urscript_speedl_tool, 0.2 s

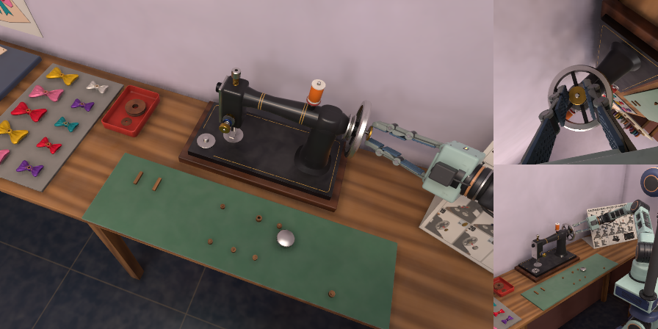R 316 561 445, -66 26 70, -17 86 -48, 28. Base. Camera 750, 5 84 54, 100 -6 0

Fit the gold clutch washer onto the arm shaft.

speedl(in_tool([-0.011, 0.001, 0.021, 0.00, 0.00, 0.00]), a=5)
rq_move(255)
set_base([0.000, 0.000, 0.00])
